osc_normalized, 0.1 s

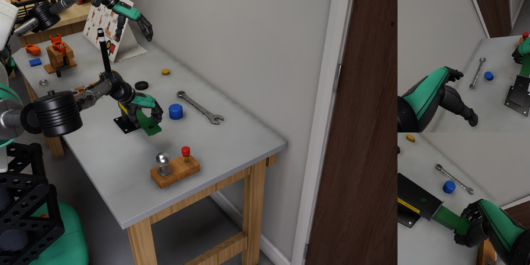R 546 -133 106, 0 0 -100, 98 17 0, 46, tips 15 15 125, 21 76 126, 4 76 126, -13 76 122, -27 78 110. L 601 115 302, 0 0 -100, -90 43 0, 96, tips 15 12 123, 21 -106 124, 4 -106 125, -13 -107 122, -28 -104 102. Base. Camera 286 -1305 946, 29 74 -61, 92 -39 -4

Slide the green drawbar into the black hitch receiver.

[0.002, 0.005, -0.003, -0.001, 0.011, 0.002, 0.35, 0.006, 0.073, -0.012, 0.000, -0.032, -0.005, 0.000, -0.022, -0.005, 0.000, -0.017, 0.001, 0.000, 0.000, 0.000, 0.000, 0.000, 0.000, 0.000, 0.000, 0.000, -1.00, 0.000, 0.000, 0.000, 0.000, 0.000, 0.000, 0.000, 0.000, 0.000, 0.000, 0.000, 0.000, 0.000, 0.000, 0.000, 0.000, 0.000, 0.000]
